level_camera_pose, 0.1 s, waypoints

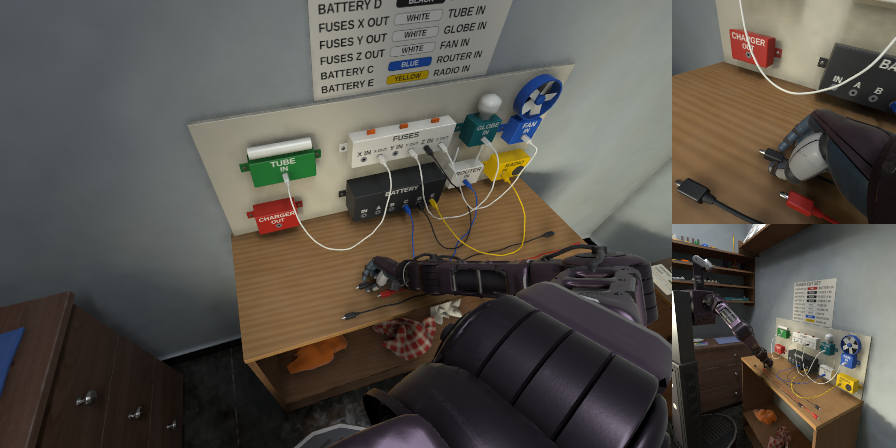R 77 684 372, -47 87 -14, -28 0 96, 9, tips 13 24 105, 13 55 105, 6 36 62, -9 34 55, -18 33 50. Base. Head -37 50. Camera 1499, 0 77 64, 100 0 0
R519671343453587486472500596009t500500500i500500500m500500500r500500500l500500500 B500500500 E500500

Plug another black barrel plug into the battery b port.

R519672343452587486472500596000t500506500i501494500m500500499l501500499 E503499
